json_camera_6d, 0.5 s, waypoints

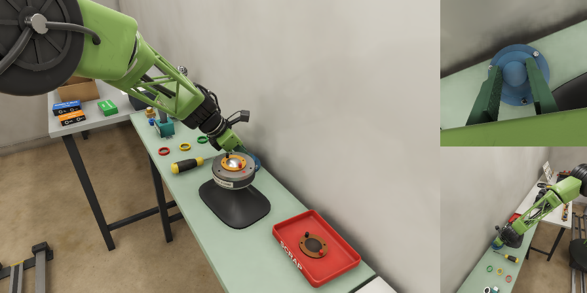R 79 25 834, 60 52 61, 34 53 -78, 34. Base. Camera 530, -2 -82 -57
{"arm": {"position": [0.079, 0.025, 0.834], "rotation": [0.728, -0.672, -0.137, 0.340, 0.528, -0.778], "gripper": 0.034}, "base": [0.000, 0.000, 0.000]}

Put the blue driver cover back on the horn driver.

{"arm": {"position": [0.075, -0.019, 0.797], "rotation": [0.723, -0.679, -0.127, 0.356, 0.525, -0.773], "gripper": 0.024}, "base": [0.000, 0.000, 0.000]}
